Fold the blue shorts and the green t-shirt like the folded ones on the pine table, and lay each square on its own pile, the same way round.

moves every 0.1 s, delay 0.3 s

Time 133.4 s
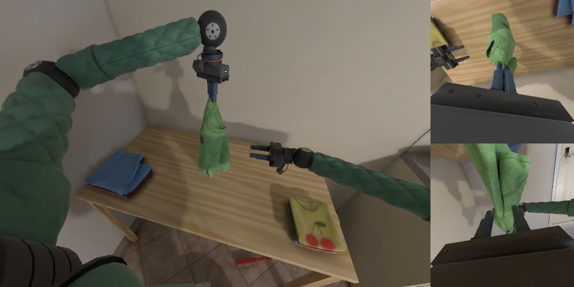C541 R537618372403504522478500403041e677596270 L497566387500600500427500568003e377540363

R477495501500499500500 L500498498500509500500
R479495501501498500500 L500498498500509500500
R480495501501498500496 L500499499500509500500
R483496501 L499499499500507500500
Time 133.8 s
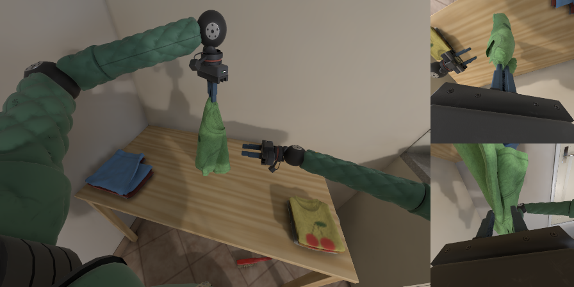C541 R528617373402503520480500402036e673596277 L497566387500600500436500577003e377541364

R486496500500499500500 L500498499500506500500
R490497499 L500498498500504500500
R494498499 L500498498500503500500
hold
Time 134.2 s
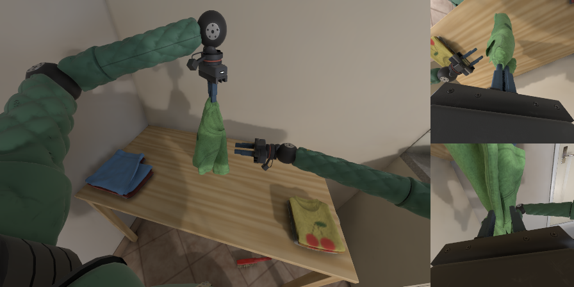C541 R520616374402503518482500402032e670597283 L497566387500600500445500584003e377541364

hold
hold
hold
hold
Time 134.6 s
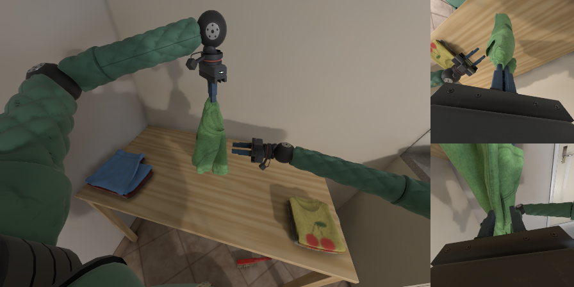C541 R519616374402503518482500402032e669597284 L497566387500600500447500585003e377542364

L501498498
L502498498
hold
hold
hold
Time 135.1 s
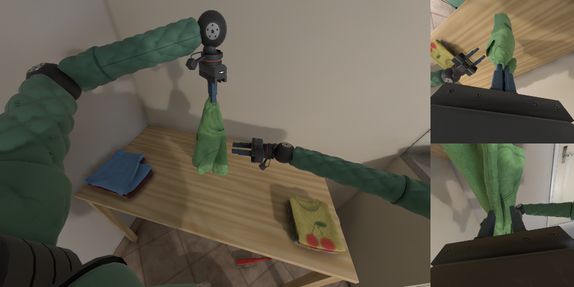C541 R519616374402503518482500402032e669597284 L497566386500600500447500585003e378541364

hold
hold
hold
hold
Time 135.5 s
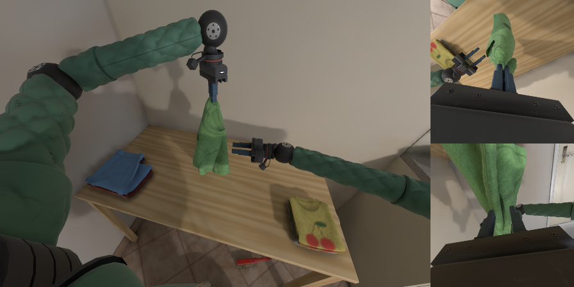C541 R519616374402503518482500402032e669597284 L498566386500600500447500585003e378541364

hold
hold
hold
hold
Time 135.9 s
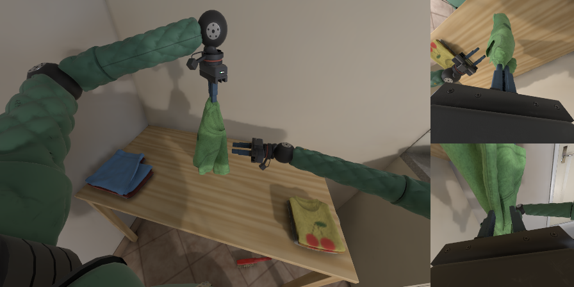C541 R519616374402503518482500402032e669597284 L498566386500600500447500585003e378541364

hold
R500499498
R499499497500499500500
R498499496
R496499495500498500500
R495500493500498500500
R494500493500498500500
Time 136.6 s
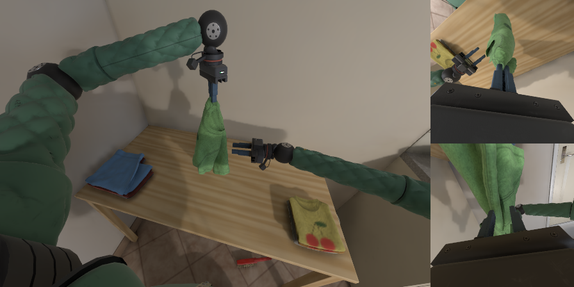C541 R518616373401503517483500401032e669597284 L498566386500600500447500585003e378541364

R493500493500498500500
R492499494500497500500
R493499495500497500500
R493499496500497500500
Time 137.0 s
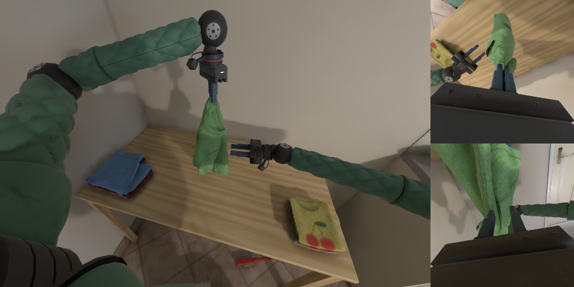C541 R516616371401503514486500401032e668598285 L498566386500600500447500585003e378541364

R493499496
R492499498500498500500
R491499499
R489499500e491500513
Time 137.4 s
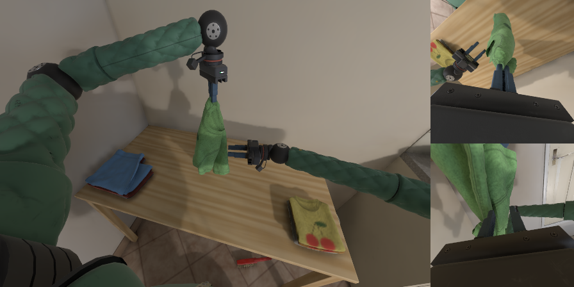C541 R513616369401503510490500400032e667598287 L498566386500600500447500585003e378541364

R489498501e492500512
R490498501
R493499500500499500500
R496499499500498500500
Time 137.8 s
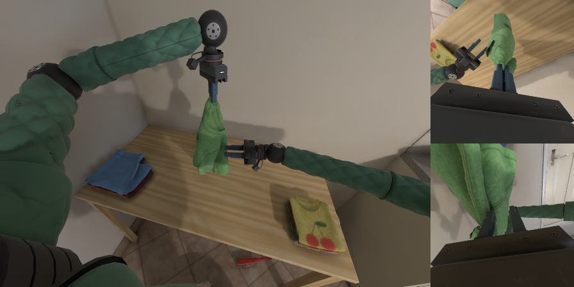C541 R509616370400503509491500400032e664597291 L498566386500600500447500585003e378541364

R499498501501496500500
R500498502501495500500
R501499505500494499500
R502499505500494499500
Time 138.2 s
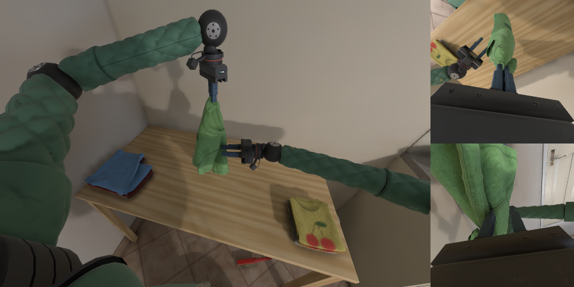C541 R507616371400503505495500400032e663597293 L498566386500600500447500585003e378541364

R502498506500495500500
R502498505500496500500
R502499504500497500500
hold
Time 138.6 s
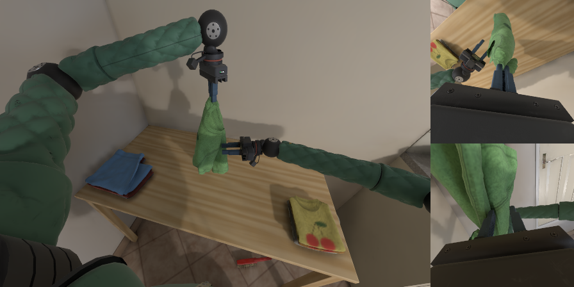C541 R507616373400504498502500400032e661596296 L498566386500600500447500585003e378541364

R501499500
hold
hold
hold
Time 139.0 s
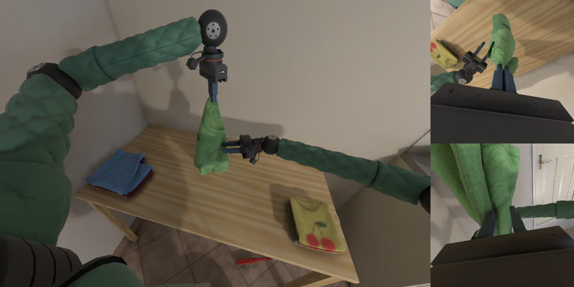C541 R508616374400504495505500400032e660596298 L498566386500600500447500585003e378541364

hold
hold
hold
hold
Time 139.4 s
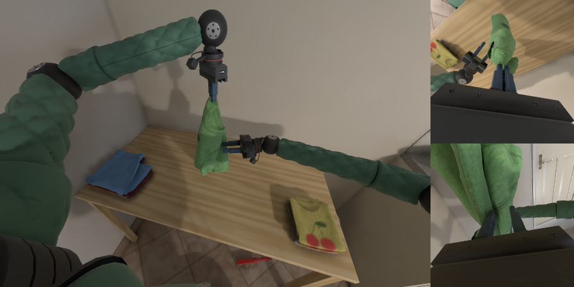C541 R508616375400504495505500400032e660596298 L498566386500600500447500585003e378541364

hold
R500499499500499500500 L500498499501501500500
R500498500500498500500 L500498499501503500500
R499498502500497500500 L500498498500505500500
R499498503500497500500 L501498498500507500500
R499498503500497500500 L501498498500507500500e503500502
R500498503500496500500 L501499498500508500500
R500498502500496500500 L500498498500508500500
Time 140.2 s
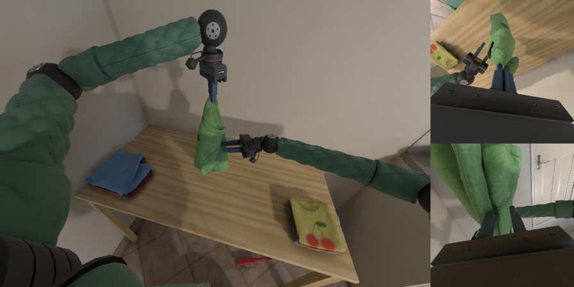C541 R508616376400504492508500400032e658595300 L498566386500600500451500587003e378542364

R499499502500496500500 L500499498500507500500
R499498502 L501498499500506500500
R500498501501498500500 L501498499500504500500
L501498498
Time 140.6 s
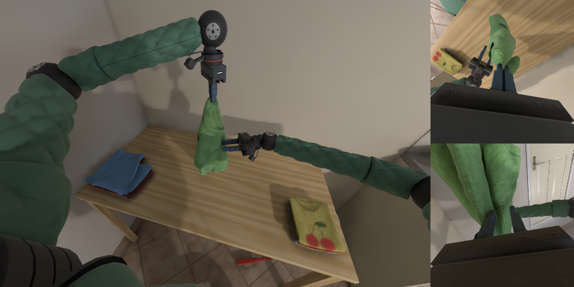C541 R507616377401504487513500401032e656595302 L498566386500600500461500592003e377542363

hold
hold
hold
hold
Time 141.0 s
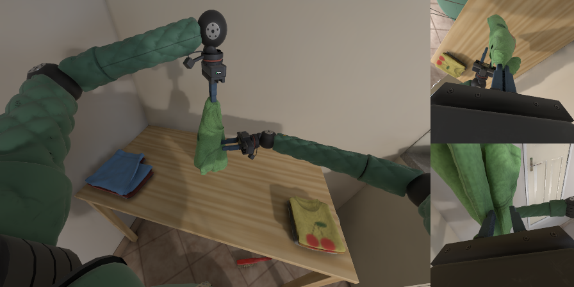C541 R507616378401504484516500401032e655595303 L498566386500600500466500594003e378542363

hold
R500499499
L502498498
hold
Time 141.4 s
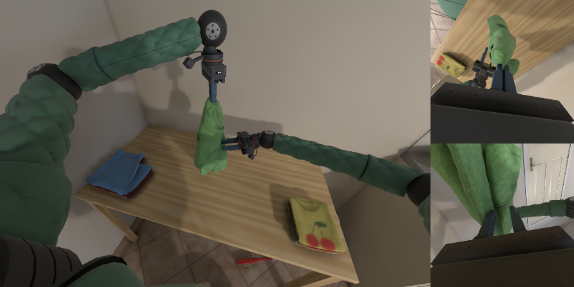C541 R507616378401504484516500401032e655595303 L498566386500600500466500594003e378542364

hold
hold
hold
hold
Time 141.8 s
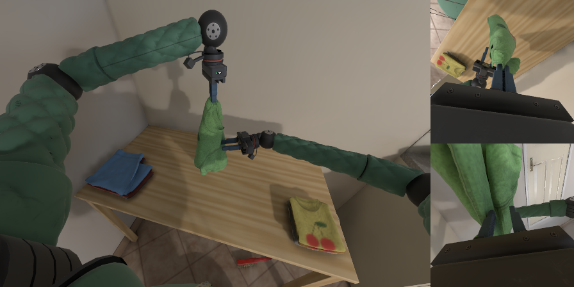C541 R507616378401504484516500401032e655595303 L498566386500600500466500594003e378542364

hold
hold
hold
hold
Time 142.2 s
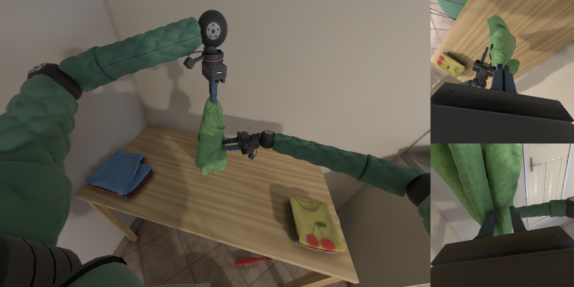C541 R507616378401504484516500401032e655595303 L498566386500600500466500594003e378542364

hold
hold
hold
hold
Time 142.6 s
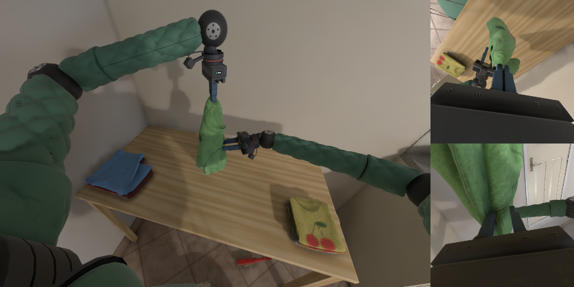C541 R507616378401504484516500401032e655595303 L498566386500600500466500594003e378542364

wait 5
R499498499
R498498499
R495499498
R494499498
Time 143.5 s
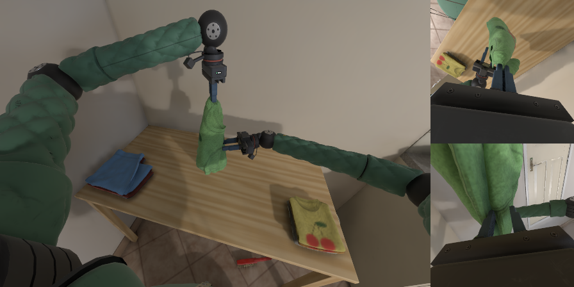C541 R507616378401504484516500401032e655595303 L498566386500600500466500594003e378542364

R492499497
R492499497
R492499497
R493498497
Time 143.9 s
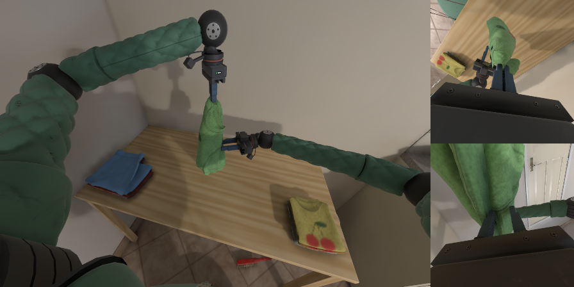C541 R505616378401504484516500401032e654596304 L498566386500600500466500594003e378542364

R494498497e494501506
Re495501505
R499498498
hold
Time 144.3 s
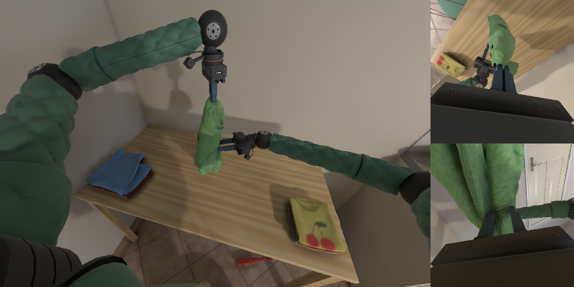C541 R501616377401504484516500401032e652596306 L498566386500600500466500594003e378542364

hold
hold
hold
hold
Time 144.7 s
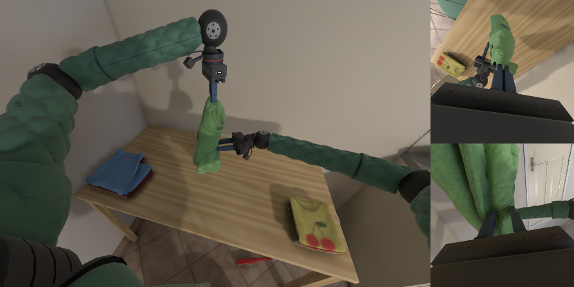C541 R501616377401504484516500401032e652595306 L498566386500600500466500594003e378542364

hold
hold
hold
hold
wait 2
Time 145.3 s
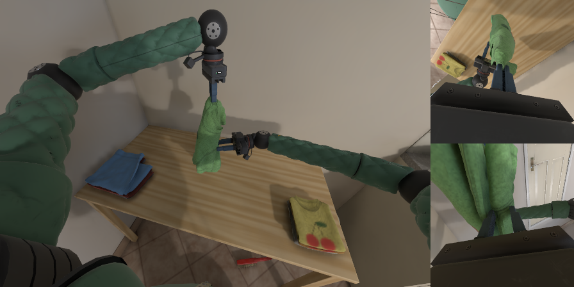C541 R501616377401504484516500401032e652595306 L498566386500600500466500594003e378542364

hold
hold
hold
hold
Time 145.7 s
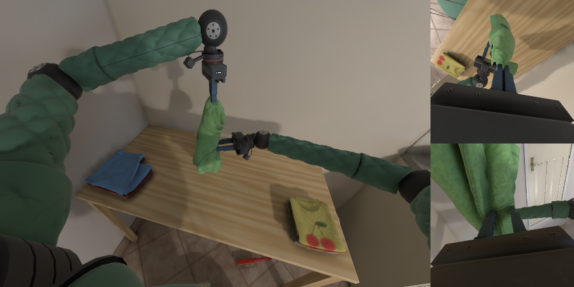C541 R501616377401504484516500401032e652595306 L498566386500600500466500594003e378542364

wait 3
R501499499500500500506
hold
R500499499
hold
R500498499500500500506
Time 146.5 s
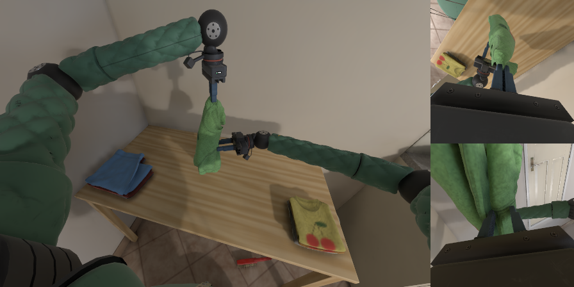C541 R501616377401504484516500401032e652595306 L498566386500600500466500594003e378542364

R501498499
hold
R501499499
R501499499500500500506
